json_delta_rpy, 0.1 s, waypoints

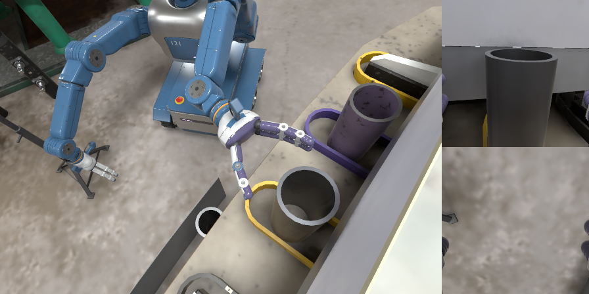R 687 -275 346, 0 0 -100, 8 100 0, 126, tips 0 -75 146, 12 74 147, -12 74 147. L 712 436 811, 61 79 1, 79 -61 0, 126, tips 0 77 145, 12 -75 146, -12 -75 146. Camera 899 436 1259, -41 -23 -88, -25 96 -13

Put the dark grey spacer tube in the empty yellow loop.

{"right": {"position": {"x": 1.3, "y": 0.2, "z": 1.0}, "rotation": {"roll": 0.2, "pitch": 0.1, "yaw": 0.0}}, "left": {"position": {"x": -19.1, "y": -21.5, "z": 4.9}, "rotation": {"roll": -0.4, "pitch": 0.5, "yaw": 1.3}, "thumb": {"thumb_x": 0.0, "thumb_y": -0.8, "thumb_z": 0.7}, "index": {"index_x": 0.0, "index_y": 1.0, "index_z": 0.5}, "middle": {"middle_x": 0.0, "middle_y": 0.1, "middle_z": 0.2}}}
